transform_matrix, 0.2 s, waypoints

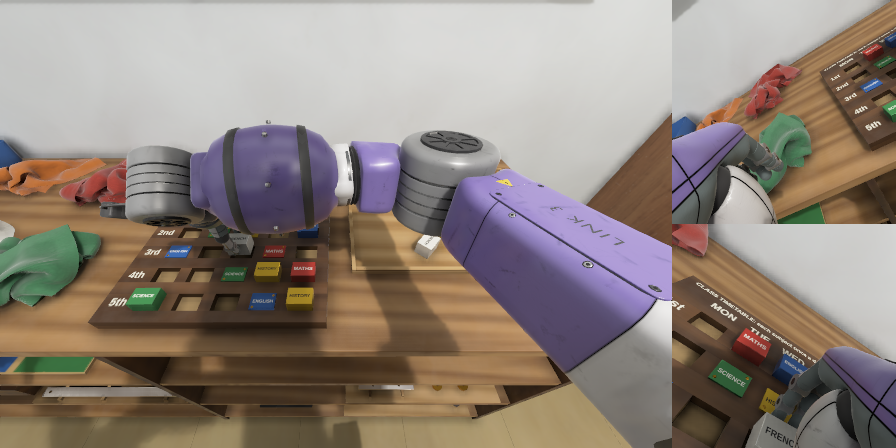R 535 114 861, 0 1 -100, 97 -23 0, 25, tips 14 25 124, 24 65 126, 6 66 125, -10 43 56. L 300 474 993, 0 0 -100, -100 0 0, 96, tips 15 12 123, 21 -106 124, 4 -106 125, -13 -107 122. Base. Head -10 44. Camera 194 -15 1208, 70 -13 -70, -18 -98 0
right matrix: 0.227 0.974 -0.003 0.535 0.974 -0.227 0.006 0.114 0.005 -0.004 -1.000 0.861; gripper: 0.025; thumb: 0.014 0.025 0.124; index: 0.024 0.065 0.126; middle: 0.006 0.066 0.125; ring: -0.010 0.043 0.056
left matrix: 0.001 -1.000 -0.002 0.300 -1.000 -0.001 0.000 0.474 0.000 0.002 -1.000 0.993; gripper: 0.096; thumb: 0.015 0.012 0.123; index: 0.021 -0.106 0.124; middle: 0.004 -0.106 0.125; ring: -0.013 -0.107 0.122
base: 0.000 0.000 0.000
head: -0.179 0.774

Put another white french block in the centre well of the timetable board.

right matrix: 0.236 0.972 0.012 0.533 0.971 -0.236 0.035 0.114 0.037 0.003 -0.999 0.847; gripper: 0.011; thumb: 0.016 0.040 0.121; index: 0.023 0.056 0.124; middle: 0.005 0.060 0.122
left matrix: 0.000 -1.000 0.000 0.301 -1.000 0.000 0.000 0.474 0.000 0.000 -1.000 0.992
